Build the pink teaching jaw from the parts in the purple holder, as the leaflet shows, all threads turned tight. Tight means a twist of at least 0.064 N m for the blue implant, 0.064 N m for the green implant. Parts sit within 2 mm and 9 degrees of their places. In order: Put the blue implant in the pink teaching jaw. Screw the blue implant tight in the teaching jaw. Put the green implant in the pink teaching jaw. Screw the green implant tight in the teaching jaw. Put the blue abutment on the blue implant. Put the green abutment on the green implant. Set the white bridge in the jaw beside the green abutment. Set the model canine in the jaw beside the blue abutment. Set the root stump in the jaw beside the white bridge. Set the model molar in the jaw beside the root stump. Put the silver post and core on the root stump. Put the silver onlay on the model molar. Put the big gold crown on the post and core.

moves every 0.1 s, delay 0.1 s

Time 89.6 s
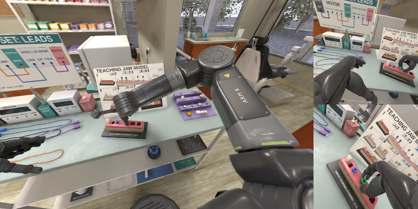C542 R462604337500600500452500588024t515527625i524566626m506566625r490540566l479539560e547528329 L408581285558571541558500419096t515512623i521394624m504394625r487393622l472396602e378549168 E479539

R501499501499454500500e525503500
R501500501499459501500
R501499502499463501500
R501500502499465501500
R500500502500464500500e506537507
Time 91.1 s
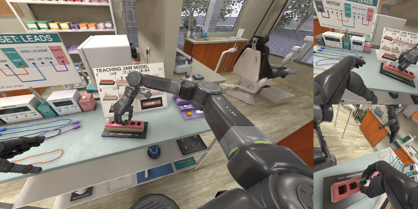C542 R462604337499600500429499430024t515527625i524566626m506566625r490540566l479539560e550557331 L408581285557571541558500419096t515512623i521394624m504394625r487393622l472396602e378548168 E479539

Rt500504500i500496500m500497500
R500499501t500506500i500494500m500495500
Rm500495500
Rt500505499i499497499m500498499
R502499500500504500500t501509497i499495498m500496498r500500498l500500497
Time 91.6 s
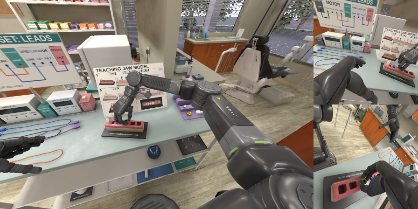C542 R462603338500600500428500430015t515532625i524561626m506562626r490540566l479539560e549557331 L408581285558571541558500419096t515512623i521394624m504394625r487393622l472396602e378548168 E479539

R502500500500522500500i499496498r500500497l501500497
R501500501500542500500e534488500
R501499500500550500500t501509497i499495498m500496498r500500497l501501497e535477499
R501499500500547501500t501511497i499493498m500495498r500500497
R501499500500543501500i498492498
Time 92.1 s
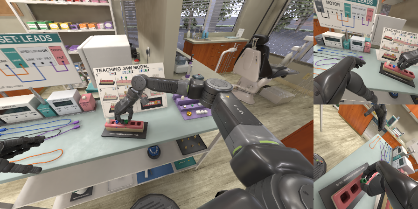C542 R462604338501600500406501467012t515535624i524561625m506561625r490540563l479539556e559553332 L408581285557571541558500419096t515512623i521394624m504394625r487393622l472396602e378548168 E479539

R501499500499541501500t501511496r500500497l500500498
R501499500499540500500i498493498l500500498e502486499
R501499501500541500500t501509498i499495499m500496499r500501497l500500498
R501499501500544500500t501508498i499495498l500501498
R501499501500547500500m500497499
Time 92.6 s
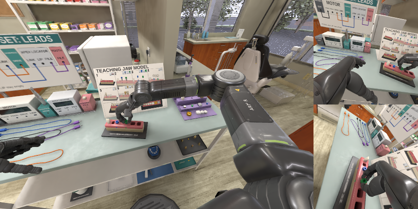C542 R462604337500600500406501535011t515535624i524560625m506561625r490541559l479540553e563545331 L408581285557571541558500419096t515512623i521394624m504394625r487393622l472396602e378548168 E479539

R500499502500551500500t501506498i499496499r499501498
R500499502500557500500t501505498m500498499l500501499
R501499502501561500500r499501499e448500499
R501500502501563500500i499497499m500499500r500501500
R501499502500564499500l500500501e442504492
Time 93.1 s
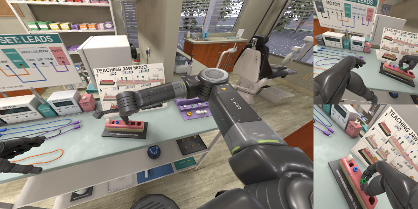C542 R462604338500600499466501594012t515533624i524560625m506560625r490542556l478542551e548545332 L408581285557571541558500419096t515512623i521394624m504394625r487393622l472396602e378548168 E479539

R502500501499563499500t501509498e444496488
R502500501500562499500e444478482
R502500501500563499500t501510497i500497499m500499499l500500499e446471478
R502498501500564500500e457495482
R502499501500563500500t501509498e464512485
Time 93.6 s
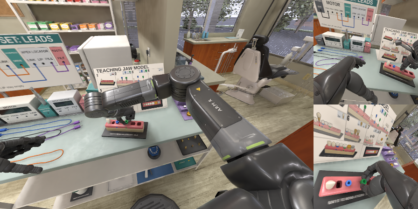C542 R462605338500600500564500577013t515532624i524559625m506560625r490543557l478542552e522540325 L408581285557571541558500419096t515512623i521394624m504394625r487393622l472396602e378548168 E479539

R502500501499557500500i499498499m500499500e472513487
R502499501499542500500t503509498e477500488
R502499500499528500500
R502499500499520500500t504509498i500499500e490493492
R502501499499517500500t503508498l501500501e485479487
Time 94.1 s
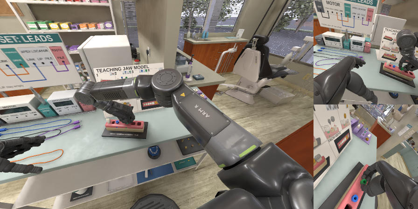C542 R462604338500600501600500507013t514532624i523559625m506560625r490543556l478542551e511542320 L408581285557571541558500419096t515512623i521394624m504394625r487393622l472396602e378548168 E479539

R502500500499517501500t503508498i500499500m500501500e481468480 Le500503499
R502499501499518501500t502507498r500500501e479472478
R502499501499517501500t502505499e482481481 Le502497500
R502500501500511501500t500502500i500499500m500499500r500499500
Rt501500500i500501500m500499500r500500499
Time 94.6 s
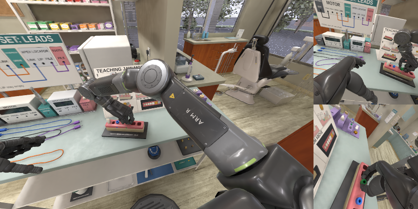C542 R462604338501600500598499479014t514531625i524559625m506560625r490543557l478542552e503532312 L408581285558571541558500419096t515512623i521394624m504394625r487393622l472396602e378549168 E479539

Rt500499500i500502500m500501500l500500499
Rt501499500i500503500m500502500
Rt501499500i500504500m500503500
Rt501497499i500504500m500504500
hold
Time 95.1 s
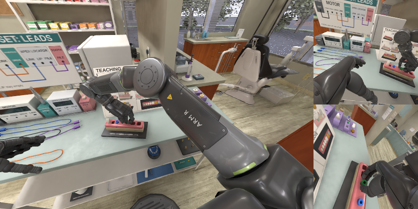C542 R462604338501600500597500474018t514529625i524561625m506562625r490543556l478542551e502530311 L408581285557571541558500419096t515512623i521394624m504394625r487393622l472396602e378548168 E479539

Rt500499499i500502500r500499502l500499501
Ri500502500m500501500r500500504l501497503
R501500500500494500500t501501500r500499504l501498505
R501500500499474500500m500501500r500497504e507494503
R501499499499454500500r500498505l500500502e519493512
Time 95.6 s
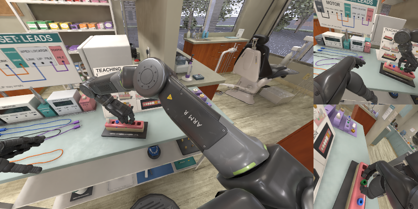C542 R462604338500600500597500477024t514527624i524565625m506565625r490542560l479539554e502530311 L408581285557571541558500419096t515512623i521394624m504394625r487393622l472396602e378548168 E479539

R502499499500442501500r500499505l500500502e530496521
R501499500500438501500e537503525
R501499501501437501500l500500502e538505524
R500498501501438501500l500500502
R500498500501438501500
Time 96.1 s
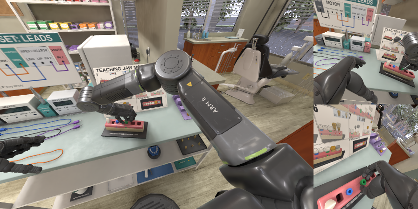C542 R462604338500600499578500562024t515527624i524566625m506566625r490540566l478539557e516529320 L408581285558571541558500419096t515512623i521394624m504394625r487393622l472396602e378548168 E479539

R500499500500438500500l501500502e542486511
R501499500500439500500
R502499500500439500500e551491509
R502500500500439500500
R502500501500440500500e550502506
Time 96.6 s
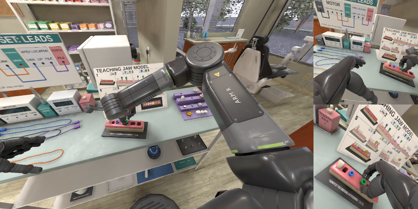C542 R462604338500600499486501599024t515527624i524566625m506566625r490540566l479539560e538525326 L408581285558571541558500419096t515512623i521394624m504394625r487393622l472396602e378548168 E479539

R502499501500445501500
R502500501500451501500e533502501
R502501501499456501500
R501500502499462501500
R501499502499466501500
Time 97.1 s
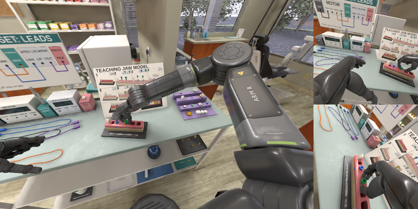C542 R462604337501600500414500550024t515527624i524566625m506566625r490540566l479539560e556525328 L408581285557571541558500419096t515512623i521394624m504394625r487393622l472396602e378548168 E479539

R500499502500467500500e511528507
R500499502500466500500e510545509 Le500501500
R501500502500463500500e506557509
R502502500499459500500e496560507
R501499501500454501500e481557504
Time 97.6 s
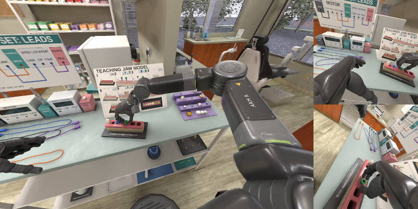C542 R462604338501600500400501495024t515527624i524566625m506566625r490540566l479539560e561541331 L408581285557571541558500419096t515512623i521394624m504394625r487393622l472396602e378549168 E479539

R501500500500446500500
R501499500500452501500
R500499499500472501500
hold
hold
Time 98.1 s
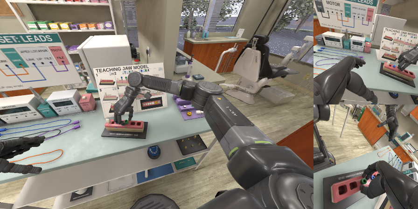C542 R462604337500600500428499431024t515527624i524566625m506566625r490540566l479539560e550558331 L408581285557571541558500419096t515512623i521394624m504394625r487393622l472396602e378549168 E479539

hold
Rt500502500i500499500m500498500
Rt500504500i500497500m500496500
hold
Rt500504500i500496500m500496500
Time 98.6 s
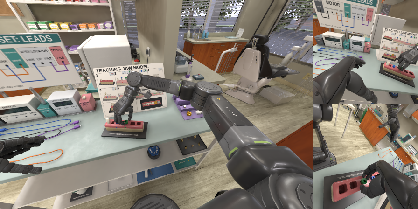C542 R462604338500600500428500430021t515529624i524565625m506564625r490540566l479539560e549558331 L408581285557571541558500419096t515512623i521394624m504394625r487393622l472396602e378549168 E479539

Rt500503500i500497500
Rt500506499m500497499l500500499
Rt501513496i499495498m500494497r500500497l500500497
hold
R501499500500503500500r500500497
R501499500500521500500t501512496i499494498m499492497r500500497l501501498
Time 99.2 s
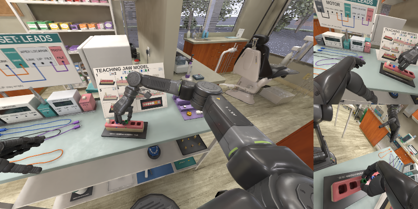C542 R462604338500600500428500430012t516534624i523561625m506561625r490540564l479539557e549558331 L408581285557571541558500419096t515512623i521394624m504394625r487393622l472396602e378549168 E479539

R501499500500540500500l501501498
R502499500500549500500r500500497l501501498e536483499
R502499500500548501500t501513496r500500497l500500498
R501499500500545501500t501514495i499493498l500500498e519471498
R501499500500542501500t501515495i498492498m500492497r500501497l500500498
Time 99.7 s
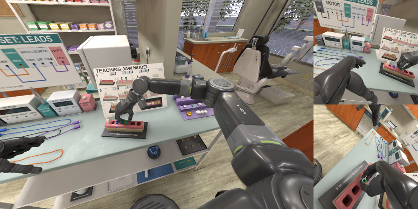C542 R462605338501600500402501481011t516535623i524561624m505560624r490540560l479540554e561553331 L408581285557571541558500419096t515512623i521394624m504394625r487393622l472396602e378549168 E479539

R501499501500540500500m500493497l500501498e499473499
R500499501499540500500t501514496
R501499501500542500500t501512496i499493498m500494498r499501499l500501499
R501499501500545500500t501511496i499494498m500495498l500501499
R501500502500550500500t501510497i499495499r499501499e470494501
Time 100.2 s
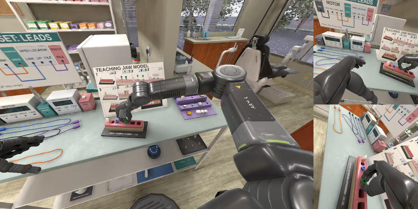C542 R462604337500600500412501547011t515535624i523560625m505560625r490541557l478541552e562541331 L408580285558571541558500419096t515512623i521394624m504394625r487393622l472396602e378549168 E479539

R501500502500554500500t500508498i499496499m501496499r500502499
R501499502500556500500t500508498m501497499
R501500502500557500500t500508497m500498499e450502497
R501500502500558500500t500507498i499498499m500499499
R501500501500557499500t500506498e449504491
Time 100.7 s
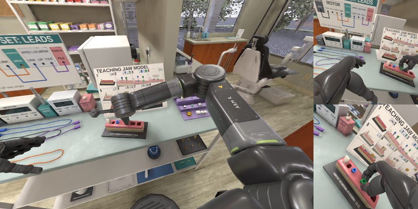C542 R462605338500600499480501598012t515533624i524560625m506559625r490543556l478542551e544542331 L408581285557571541558500419096t515512623i521394624m504394625r487393622l472396602e378549168 E479539

R502500501500557499500e451501488
R502500501500556499500t501510497i500498499e451486483
R502499501500558499500t502511497i500497499m500498500e455484481
R501498501500558500500t502513496e463506485
R502499501500558500500t503514496i499497499m500497499e469516487
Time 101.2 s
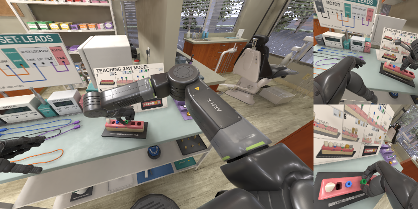C542 R462605338500600500567500574012t514532624i523559624m506559624r490543556l478542551e521539325 L408581285557571541558500419096t515512623i521394624m504394625r487393622l472396602e378549168 E479539

R503500501499555500500i499496499m500496498e472509487
R502500501499544500500t503512497e478497487
R502500501499532500500m500497499e483490488
R502500500499524500500t503511497i500497499e483476484
R502500500499521501500i500498499m500498499e478469478
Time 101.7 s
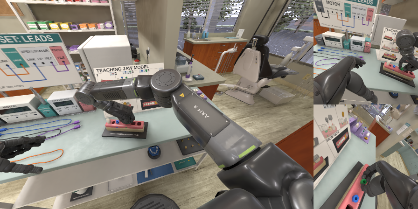C542 R462605338501600500600499503012t514532624i523559625m506559625r490543556l478542551e510541319 L408581285558571541558500419096t515512623i521394624m504394625r487393622l472396602e378549168 E479539

R502499501500521501500t503509498i500499500m500499500e475472476
R502498501500516501500t501504499e482481480
R502499501500509501500t500499500i499500500m500500499
Ri500501500m500501500
Rt500499500i500502500m500502500
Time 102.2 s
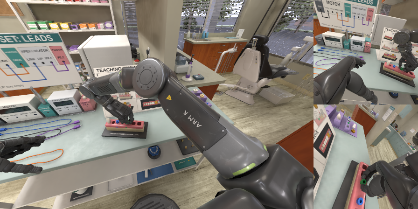C542 R462604338501600501597499475013t513531624i524559625m507559625r490543556l478542551e502530311 L408581285558571541558500419096t515512623i521394624m504394625r487393622l472396602e378549168 E479539

Rt501499500i500503500m500503500
R500500500t501498500i500504500m500504500
Ri500502500
Ri500501500
Ri500502500m500502500r500499502l500500503
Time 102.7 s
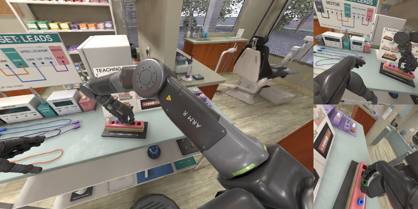C542 R462604338500600500597500475021t514528624i523563625m507563625r490543556l478542551e501531311 L408581285557571541558500419096t515512623i521394624m504394625r487393622l472396602e378549168 E479539

R501499500500499501500t501500500r500498506l501498505
R502500500500483500500i500502501m500502501r500498504l501497505e506496503
R502500500499461500500i500502501r500497504l501498505e515494510
R502500499499444500500r500498503l500500503e527495518
R501499500500439501500r500499503l500500502e535501524
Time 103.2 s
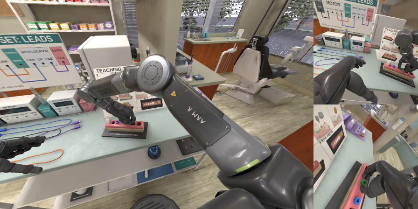C542 R462605338500600499600500507024t514527624i523565626m507566626r490540562l479539557e504529312 L408581285558571541558500419096t515512623i521394624m504394625r487393622l472396602e378548168 E479539

R500498500501438501500l500500502e540507526
R500498501501438501500r500500502e542507524
R500498501501438500500r500500502
R501499500501438500500r500501501
R501499500500438500500r500501501
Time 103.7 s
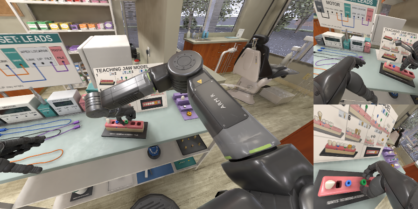C542 R462605338500600500544500590024t515527624i523566626m507566626r490539565l479539560e523530323 L408581285557571541558500419096t515512623i521394624m504394625r487393622l472396602e378549168 E479539

R501499500500439500500
R501499500500439501500e553498509
R502500500500438501500
R502500501500442501500e549503504
R502500501500448500500
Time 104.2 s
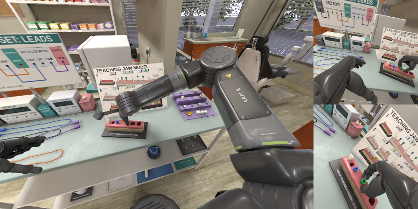C542 R462605337500600500446500584024t515527624i523566626m507566626r490540566l479539560e547528328 L408581285557571541558500419096t515512623i521394624m504394625r487393622l472396602e378549168 E479539

R501500501499453500500
R501501501499458500500
R501500502499462501500
R501500502499466501500
R501499502500466501500e507534506
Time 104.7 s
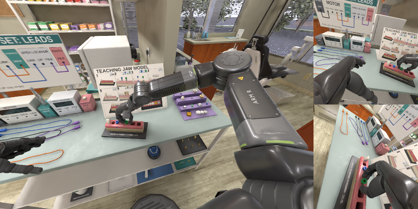C542 R462605337501600500403501526024t515527624i523566626m507566626r490540566l479539560e559531329 L408582285557571541558500419096t515512623i521394624m504394625r487393622l472396602e378549168 E479539

R501500501500462500500e505548507
R501500501500460500500e497556506
R501499501500456501500e484555504
R501500501500449500500
R501500500500450501500
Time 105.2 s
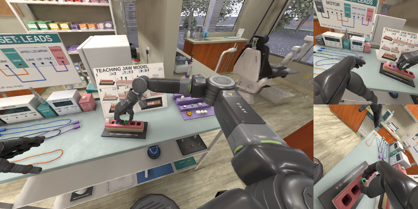C542 R462604338500600500408500462024t515527624i523566626m507566626r490540566l479539560e559551331 L408581285557571541558500419096t515512623i521394624m504394625r487393622l472396602e378549168 E479539

R500499499500467501500
hold
hold
hold
Rt500502500i500498500m500497500
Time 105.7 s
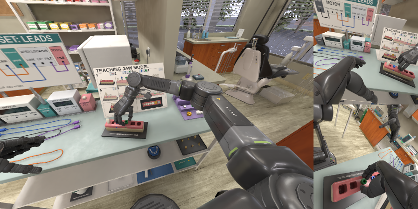C542 R462605338499600500429499430024t515527624i523566626m507566626r490540566l479539560e549558331 L408581285557571541558500419096t515512623i521394624m504394625r487393622l472396602e378549168 E479539

Rt500506500i500494500m500494500
hold
Rt501502499i500499499m500498499
R501499500500501500500t501506498i500498499m499497498r500500498l500500498
R502500501500519500500t501505498i500499499r500500497
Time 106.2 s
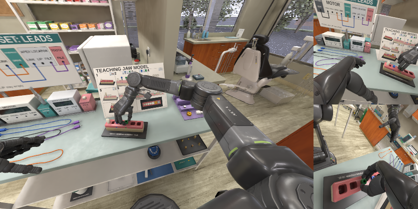C542 R462605338500600500428500430016t515532624i523561625m507562626r490540566l479539560e549557331 L408581285558571541558500419096t515512623i521394624m504394625r487393622l472396602e378549168 E479539

R502500501500541499500t501507498i500497499m500496498l501500497e533487500
R502499500500551500500t501511497i499495499m500495498r500500497
R501499500500548501500t501512496i498493498m500494498r500500497l501501498e529473498
R501499500500544501500t501514495i498491497m500493497l501500498
R501499500500542501500t501515495m500493497r500500497l500500498
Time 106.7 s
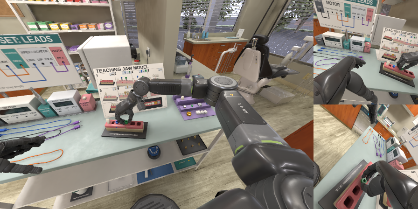C542 R462605338500600500401500487011t515535623i524561625m506560625r490540561l479540556e560552332 L408581285557571541558500419096t515512623i521394624m504394625r487393622l472396602e377549168 E479539

R501499500500541500500t501513495l500500498e504487499
R501499500500540500500t501512496i499493498m500494498r500501497l500500498
R501499501500543500500t501511496l500501498
R501499501500547501500l500501498
R500499501500551501500t501510497m499495498r499501499
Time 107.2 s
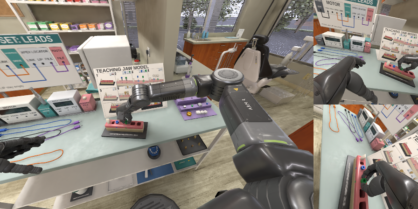C542 R462605337501600500415501553011t515535623i524561625m507560625r490541558l479540553e562545331 L408581285557571541558500419096t515512623i521394624m504394625r487393622l472396602e378549168 E479539

R500499502500556500500r499501499l500501499
R500499502500560500500t501509497i498494498l500501499e448499499
R501499502500563500500m500497498r500501499
R501499502500563500500i499496498r500501499
R502500501500563499500m501499499r500502499e443497488
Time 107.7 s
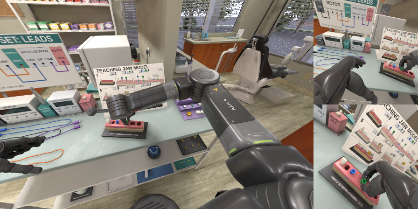C542 R462605338499600500495500600011t515533624i523560625m506559624r490542556l478542551e543545331 L408581285557571541558500419096t515512623i521394624m504394625r487393622l472396602e378549168 E479539

R502500501500563499500t501512496e444480483
R502499501500563499500t502513495i499495498m500498499e447471479
R502498502500563499500t502515495i499494498m500496499
R502498502499564500500t502516495i498493498
R503499502499559500500t503517494m500495498e470511486
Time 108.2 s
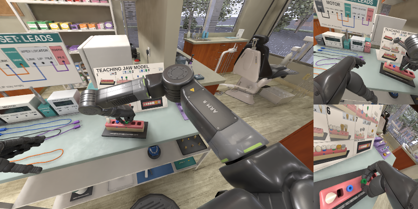C542 R462605338500600501584500555011t514533623i524559624m506559624r490543556l478542551e519540324 L408581285558571541558500419096t515512623i521394624m504394625r487393622l472396602e378549168 E479539

R503499501499543500500t503516495
R503498501500528500500i499493498e486497492
R503499500499520500500m500495499e488491492
R502499499499518500500t504515496i499494498m500496499e483476486
R502499500499518500500t504514496i499496498m500497499e480468480 Le501499498
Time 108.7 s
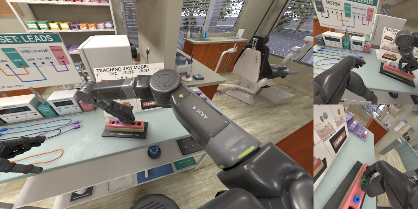C542 R462605338501600500600499498011t513533624i523558624m506558625r490543556l478542551e510542319 L408581285558571541558500419096t515512623i521394624m504394625r487393622l472396602e378549168 E479539

R502499500500518501500t503512497i499496499m500499500e479470477
R502499501500516501500t502508498i500498499e482481480
R502499501500510501500t500502500i500499500
R502499501t500499500i500501500m500500499
Rt500499500i500502500m500501500
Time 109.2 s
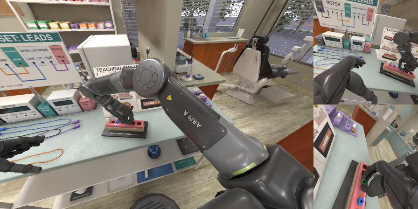C542 R462604338501600501597499475013t513531624i524558624m506559625r490543556l478542551e502531311 L409581285558571541558500419096t515512623i521394624m504394625r487393622l472396602e378549168 E479539

Rt501499500i500503500m500503500
Rt501499499i500503500m500503500
Rt501498499i500503500m500504500
Rm500502500
Rm500502500
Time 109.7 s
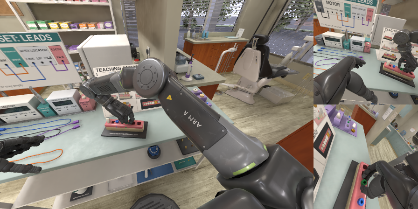C542 R462604338501600500597499475020t513528624i523562624m506563625r490543556l478542551e502531311 L408580285557571541558500419096t515512623i521394624m504394625r487393622l472396602e378549168 E479539

Rt501500500i500502500m500502500r500499502l500500503
R501499500500494501500t501501501i500502501r500498506l501498505
R502500500499473500500i500502501r500498504l501497505e508493504
R502499500499452500500m500501501r500498506l501498505e521492513
R501499499500440500500t501500500i500501500m500501500r500499505l500500503e531497521
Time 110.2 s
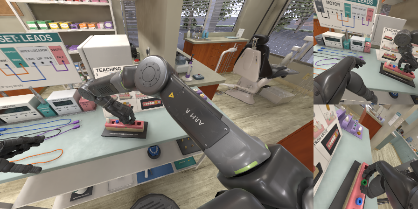C542 R463605338501600499600499497022t514528624i524565625m506565625r490541561l479539556e503530311 L408581285557571541558500419096t515512623i521394624m504394625r487393622l472396602e378549168 E479539

R501499500500438501500m500501500l500500502e538505526
R500499500500437501500l500500502e541509526
R500498501501438501500r500500501e542504522
R500499500501439501500
R501498500501439501500
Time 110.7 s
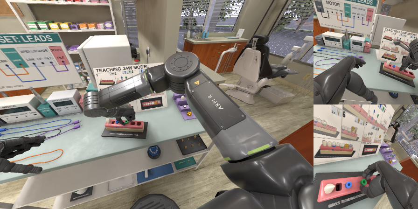C542 R462605338500600499553500585024t515528624i524566625m506566625r490540565l478539559e520531323 L408581285557571541558500419096t515512623i521394624m504394625r487393622l472396602e378549168 E479539

R501500500500438500500
R502499500500438500500e551494509
R502500501500438500500
R502499501500440501500e549500504
R501500501500446501500
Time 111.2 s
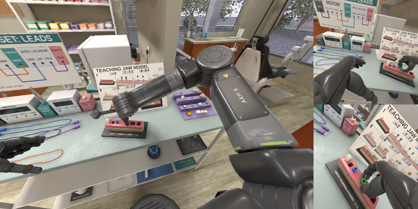C542 R462605337501600500454501589024t515528624i524566625m506566625r490540566l478539560e544528328 L408581285558571541558500419096t515512623i521394624m504394625r487393622l472396602e378549168 E479539

R501499501500451501500
R502500501499456500500
R501500502499461500500
R501499502499465501500
R500500502500467501500
